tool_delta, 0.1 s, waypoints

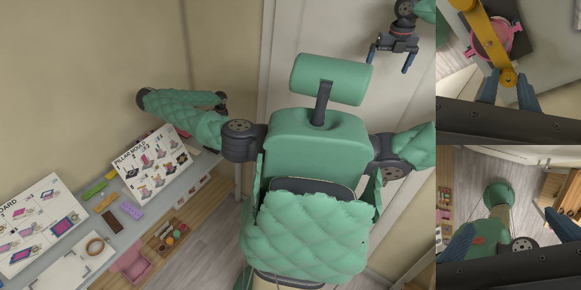R 570 507 899, 0 100 0, 98 0 -21, 110. L -29 1155 1403, 0 100 0, -21 0 98, 28. Base. Camera 1289, -3 69 72, 100 4 0

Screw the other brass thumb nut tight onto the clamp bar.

R500500500500500500500 L500500500500500581472 B500500500
